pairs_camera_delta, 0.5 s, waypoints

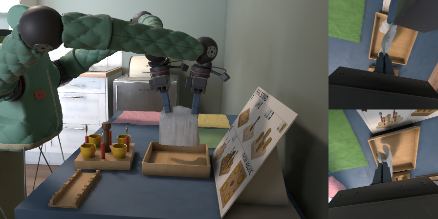R 106 3 1093, -13 96 25, -10 24 -97, 2. L 12 -2 1103, 18 97 17, -10 19 -98, 3. Base. Camera 419, 2 -98 -22

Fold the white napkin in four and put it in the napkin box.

R: position x=+7 y=-13 z=+62 rotation rx=+2.7 ry=+0.1 rz=-0.2 grip=-2 | L: position x=+6 y=-13 z=+61 rotation rx=+2.9 ry=-0.2 rz=+0.0 grip=-3 | base forward=+0 left=-1 turn_left=+0.0
